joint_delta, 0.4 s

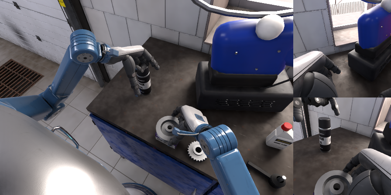R joints 6 42 -27 138 44 -68 41, 481 -79 955, -16 44 -88, 94 35 0, 78, tips 21 -1 177, 21 133 178, 9 64 89, -14 60 80, -31 59 72. L joints 26 29 -23 142 38 -98 63, 556 79 1119, 1 -48 -88, -100 0 -1, 94, tips 21 12 176, 21 -144 178, 9 -62 105, -14 -57 94, -30 -55 85. Torso joints 467. Camera 156 -217 1673, 46 36 -81, 52 -85 -9

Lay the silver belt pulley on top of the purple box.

R501513513502520502498514t500489499i500510500m500497510r500498509l501497508 L500500500500500500500499t500500500i500500500m500500500r500500500l500499499
